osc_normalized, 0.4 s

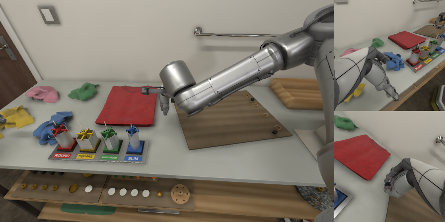R 604 -138 141, 4 4 -100, 98 -19 4, 9, tips 16 36 134, 26 61 135, 6 62 135, -12 47 60. L 640 490 146, -26 -42 -87, -85 53 0, 104, tips 9 10 133, 25 -112 135, 7 -113 135, -11 -113 131. Base. Head -15 40. Camera 138 -20 536, 74 -20 -64, -26 -97 0

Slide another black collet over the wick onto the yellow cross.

[0.026, 0.608, 0.104, 0.001, 0.003, 0.012, 1.00, 0.000, 0.000, 0.000, 0.000, 0.000, 0.000, 0.000, 0.000, 0.000, 0.000, 0.000, 0.000, 0.000, 0.000, 0.000, 0.000, 0.000, 0.000, -1.00, 0.000, 0.000, 0.000, 0.000, 0.000, 0.000, 0.000, 0.000, 0.000, 0.000, 0.000, 0.000, 0.000, 0.000, 0.000, 0.000, 0.000]
